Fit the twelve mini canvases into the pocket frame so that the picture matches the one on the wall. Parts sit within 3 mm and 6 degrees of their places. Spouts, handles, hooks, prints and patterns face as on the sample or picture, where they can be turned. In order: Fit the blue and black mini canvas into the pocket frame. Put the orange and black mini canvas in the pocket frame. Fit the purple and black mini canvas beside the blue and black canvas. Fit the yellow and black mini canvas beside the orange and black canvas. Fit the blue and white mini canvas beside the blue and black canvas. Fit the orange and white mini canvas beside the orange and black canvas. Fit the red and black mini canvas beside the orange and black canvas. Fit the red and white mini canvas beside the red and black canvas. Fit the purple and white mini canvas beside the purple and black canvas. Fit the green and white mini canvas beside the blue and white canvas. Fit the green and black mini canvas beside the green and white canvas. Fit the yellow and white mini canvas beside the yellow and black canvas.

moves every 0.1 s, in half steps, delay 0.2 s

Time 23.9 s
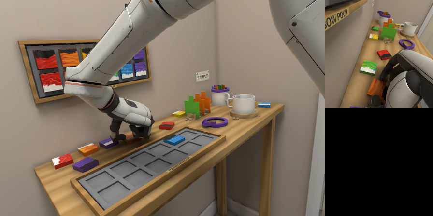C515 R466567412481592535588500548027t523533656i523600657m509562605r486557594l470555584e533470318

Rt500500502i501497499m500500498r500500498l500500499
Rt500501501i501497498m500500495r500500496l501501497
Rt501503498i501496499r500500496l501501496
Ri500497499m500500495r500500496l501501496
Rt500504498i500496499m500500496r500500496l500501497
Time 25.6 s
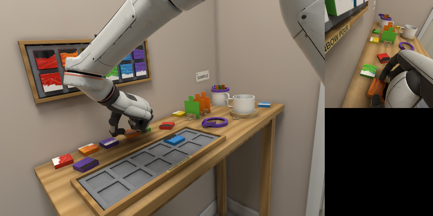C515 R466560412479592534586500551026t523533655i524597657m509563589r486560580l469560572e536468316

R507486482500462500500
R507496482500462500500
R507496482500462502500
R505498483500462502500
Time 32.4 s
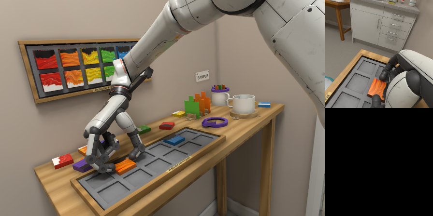C515 R469564361528591471427500431026t523533655i524597656m509564589r485561580l469560572e537474333

R502498500t499498500
Rt500499500i500502500m500499502r500499502l500499502
Rt501501500m500499508r500500505l500500504
R502496500m500497511r500499506l501498505
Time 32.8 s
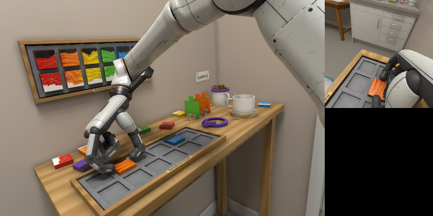C515 R469564361528591471427500431029t523531655i524599656m509564589r485561580l468560572e537474333

Rm500498510r501495506l502497508
R502490498t500501500m500500507r500497508l501498505
R500484498m500501505l500500504
R500470500500502500500r500500503l500500502
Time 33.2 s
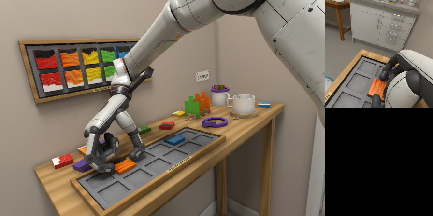C515 R469564361528591471427500431026t523533655i524600656m509561601r486558587l469556580e537474333

R498458502500506500500t499498501i499502501m500500501r500500502
R491460508500518500500t499497503i499503503l501499501
R484472511498528500500i499503503r500500502l501499501
R482484514498532500500m500500501r500500501l501499502
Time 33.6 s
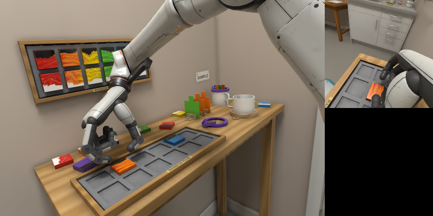C515 R468557361527591470425500434028t523532655i523601657m509562605r486557592l469556583e538473332

R480494514500536502500
R478498512502538502500
R478498512502538502500
R480500512500536502500
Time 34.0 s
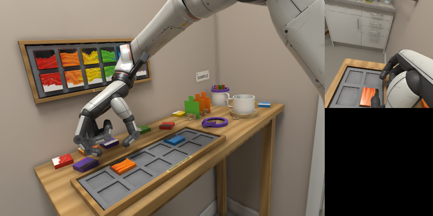C515 R463555364519591463411500455031t522530658i523603660m509562606r486557594l470555585e541471331

R480498514500536502500
R480498514502538502500
R480498512502538502500
R480500510503538504500
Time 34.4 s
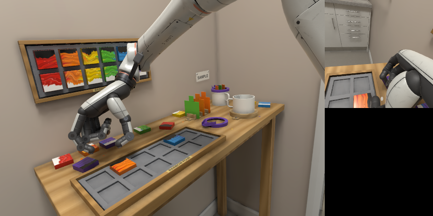C515 R457555367509591459402501481031t522530658i523603660m509562606r486557594l470555585e544468328

R478500512503538504500
R480498512502538502500
R480498512502536502500
R480498510502536502500
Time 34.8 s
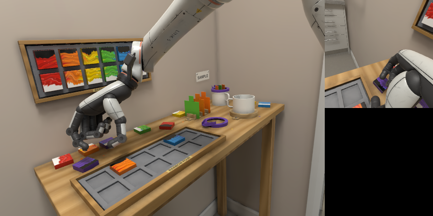C515 R451555370497591458400500509031t522530658i523603660m509562606r486557594l470555585e548465323

R478500510502538502500
R478500510504538501500
R479506508502536500500
R483514507502530500500
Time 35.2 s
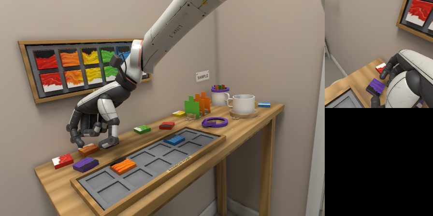C515 R445555372485591461407500535031t522530658i523603660m509562606r486557594l470555585e551463318

R489524504502522500500
R494520503502514502500
R500512500
R502504500
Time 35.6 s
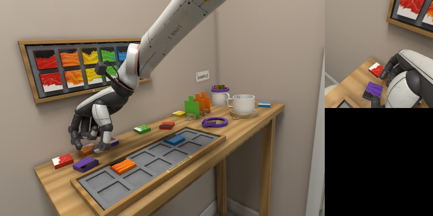C515 R441559374479591465415501553031t522530658i523603660m509562606r486557594l470555585e552462314

hold
hold
hold
R498506492
R493516485
